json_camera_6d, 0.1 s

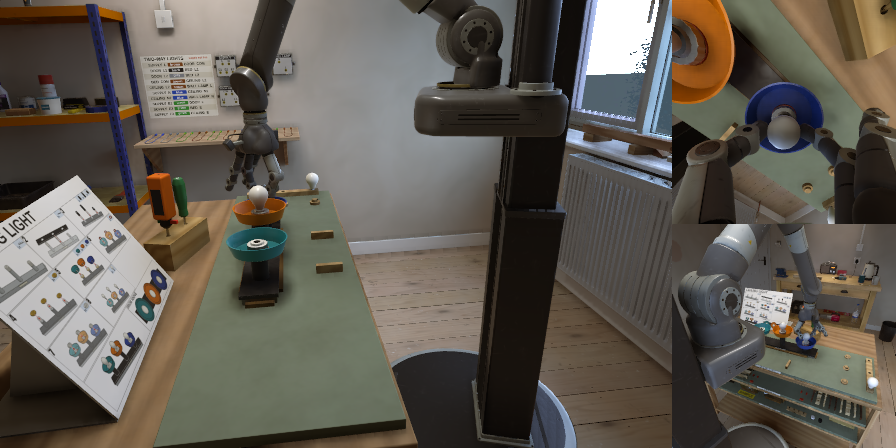R -196 -89 1182, 4 94 35, -74 -21 64, 38, tips 0 -33 175, 30 109 170, 0 29 178, -30 113 167. Base. Camera 476, -3 -93 -35
{"arm": {"position": [-0.196, -0.089, 1.182], "rotation": [-0.676, 0.282, -0.681, -0.736, -0.212, 0.643], "gripper": 0.038, "thumb": [0.000, -0.033, 0.175], "index": [0.030, 0.109, 0.170], "middle": [0.000, 0.029, 0.178], "ring": [-0.030, 0.113, 0.167]}, "base": [0.000, 0.000, 0.000]}

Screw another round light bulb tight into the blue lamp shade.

{"arm": {"position": [-0.195, -0.089, 1.182], "rotation": [-0.948, 0.142, -0.285, -0.316, -0.322, 0.893], "gripper": 0.023, "thumb": [0.000, -0.021, 0.172], "index": [0.030, 0.108, 0.170], "middle": [0.000, 0.013, 0.173], "ring": [-0.030, 0.105, 0.172]}, "base": [0.000, 0.000, 0.000]}
